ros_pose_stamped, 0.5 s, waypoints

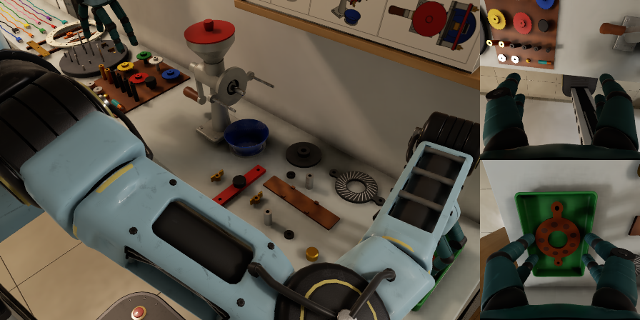R 423 -492 45, 1 -1 -100, 11 99 -1, 72, tips 19 -44 131, 19 44 131, -19 44 131, -19 -44 131. L 417 252 223, 0 0 -100, 0 -100 0, 112, tips 19 66 131, 19 -66 131, -19 -66 131, -19 66 131. Base. Camera -2 -539 595, 52 51 -69, 64 -76 -8
right_pose: {position: {x: 0.4229, y: -0.4919, z: 0.0446}, orientation: {x: 0.056, y: 0.998, z: -0.003, w: 0.005}}
right_gripper: {position: 0.0723}
right_thumb: {thumb_x: 0.0189, thumb_y: -0.0444, thumb_z: 0.1309}
right_index: {index_x: 0.0186, index_y: 0.0440, index_z: 0.1312}
right_middle: {middle_x: -0.0186, middle_y: 0.0440, middle_z: 0.1312}
right_ring: {ring_x: -0.0186, ring_y: -0.0442, ring_z: 0.1312}
left_pose: {position: {x: 0.4172, y: 0.2517, z: 0.2229}, orientation: {x: -1.000, y: 0.000, z: 0.001, w: 0.000}}
left_gripper: {position: 0.1117}
left_thumb: {thumb_x: 0.0186, thumb_y: 0.0661, thumb_z: 0.1310}
left_index: {index_x: 0.0186, index_y: -0.0661, index_z: 0.1310}
left_middle: {middle_x: -0.0186, middle_y: -0.0661, middle_z: 0.1310}
left_ring: {ring_x: -0.0186, ring_y: 0.0661, ring_z: 0.1310}
base: {forward: 0.0000, left: 0.0000, turn_left: 0.000}

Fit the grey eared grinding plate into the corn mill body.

right_pose: {position: {x: 0.4589, y: -0.3916, z: 0.0458}, orientation: {x: 0.063, y: 0.997, z: -0.038, w: 0.036}}
right_gripper: {position: 0.0749}
right_thumb: {thumb_x: 0.0189, thumb_y: -0.0454, thumb_z: 0.1309}
right_index: {index_x: 0.0186, index_y: 0.0455, index_z: 0.1311}
right_middle: {middle_x: -0.0186, middle_y: 0.0454, middle_z: 0.1312}
right_ring: {ring_x: -0.0186, ring_y: -0.0457, ring_z: 0.1312}
left_pose: {position: {x: 0.4170, y: 0.2522, z: 0.2229}, orientation: {x: -1.000, y: 0.000, z: 0.001, w: 0.000}}
base: {forward: 0.0000, left: 0.0001, turn_left: 0.000}
